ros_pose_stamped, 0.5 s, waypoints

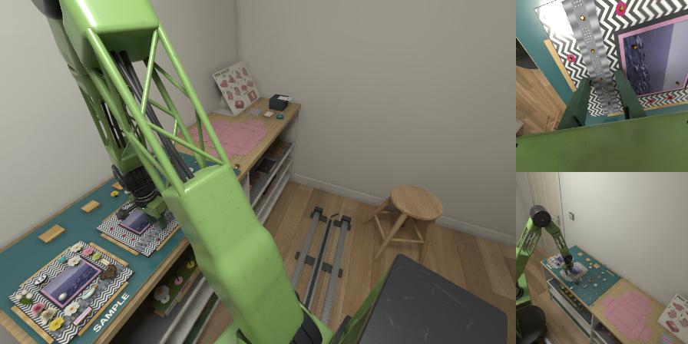R 588 3 32, 0 0 -100, 96 28 0, 42. Base. Camera -3 131 671, 52 -58 -63, -74 -67 0
pose: {position: {x: 0.5883, y: 0.0034, z: 0.0319}, orientation: {x: 0.598, y: 0.801, z: 0.001, w: 0.001}}
gripper: {position: 0.0415}
base: {forward: 0.0000, left: 0.0000, turn_left: 0.000}

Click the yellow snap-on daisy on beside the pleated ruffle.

pose: {position: {x: 0.6875, y: 0.0173, z: 0.0567}, orientation: {x: 0.585, y: 0.811, z: 0.001, w: 0.001}}
base: {forward: 0.0000, left: 0.0001, turn_left: 0.000}
